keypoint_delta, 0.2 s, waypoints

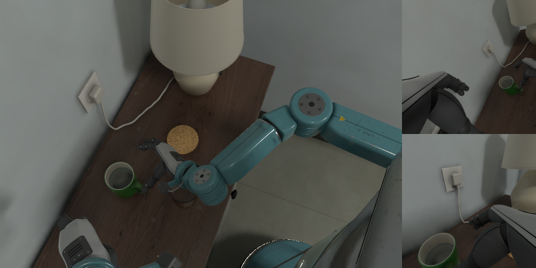R -132 835 290, -71 70 -10, -13 0 99, 96, tips 15 -12 123, 21 106 124, 4 106 125. L -152 575 59, 0 100 0, 69 0 -73, 96, tips 15 12 123, 21 -106 124, 4 -106 125. Camera 957, 2 91 42, 100 -2 0

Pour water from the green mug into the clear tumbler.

R476522497500501502500499502t500500500i500500500 L500500500
